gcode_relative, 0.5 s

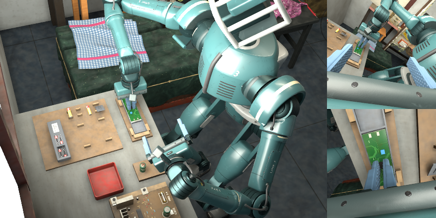R 329 -195 32, 2 9 -100, 97 -25 0, 8. L 393 77 247, -35 -92 -20, -88 25 40, 110. Base. Camera 886 637 1358, -39 -45 -80, -81 58 7

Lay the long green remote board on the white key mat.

T1 G91 G1 X0.3 Y0.0 Z-4.4 A-0.4 B-0.2 C0.0 S14.3
